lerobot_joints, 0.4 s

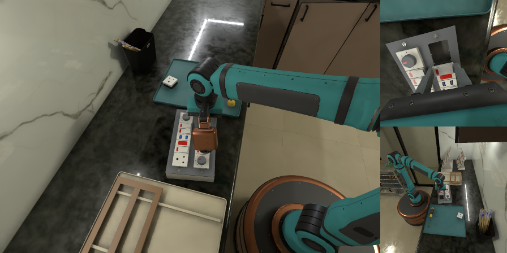R joints 32 -6 113 0 73 -119, 504 -279 77, -1 0 -100, -100 4 1, 49. Base. Camera 513 157 692, 6 -57 -82, -100 -6 -3
{"j1.pos": 32.0, "j2.pos": -5.8, "j3.pos": 113.0, "j4.pos": -0.4, "j5.pos": 72.9, "j6.pos": -119.5, "grip.pos": 44, "forward.pos": 0.0, "left.pos": 0.0, "turn_left.pos": 0.0}

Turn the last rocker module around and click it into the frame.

{"j1.pos": 32.0, "j2.pos": -5.5, "j3.pos": 114.2, "j4.pos": -0.3, "j5.pos": 71.4, "j6.pos": -119.4, "grip.pos": 35, "forward.pos": -0.1, "left.pos": -0.1, "turn_left.pos": 0.0}
